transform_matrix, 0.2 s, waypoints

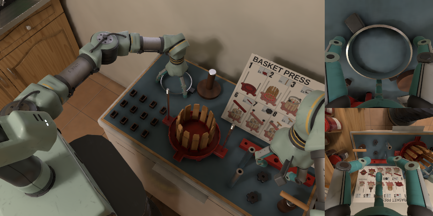R 487 -285 363, 0 0 -100, 23 97 0, 44, tips 0 -30 146, 26 15 146, -26 15 147. L 630 260 28, 0 0 -100, 96 29 0, 142, tips 0 88 143, 76 -44 143, -76 -44 143. Base. Camera 141 -289 990, 31 42 -85, 78 -63 -3
right matrix: -0.972 0.234 0.001 0.487 0.234 0.972 -0.001 -0.285 -0.001 0.000 -1.000 0.363; gripper: 0.044; thumb: 0.000 -0.030 0.146; index: 0.026 0.015 0.146; middle: -0.026 0.015 0.147
left matrix: -0.289 0.957 0.001 0.630 0.957 0.289 0.002 0.260 0.001 0.001 -1.000 0.028; gripper: 0.142; thumb: 0.000 0.088 0.143; index: 0.076 -0.044 0.143; middle: -0.076 -0.044 0.143
base: 0.000 0.000 0.000

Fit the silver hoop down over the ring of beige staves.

right matrix: -0.972 0.234 0.001 0.488 0.234 0.972 0.000 -0.285 -0.001 0.000 -1.000 0.363; index: 0.025 0.015 0.146; middle: -0.026 0.015 0.146
left matrix: -0.289 0.957 0.001 0.631 0.957 0.289 0.002 0.261 0.002 0.001 -1.000 0.028; gripper: 0.139; thumb: 0.000 0.081 0.146; index: 0.067 -0.039 0.147; middle: -0.068 -0.039 0.146
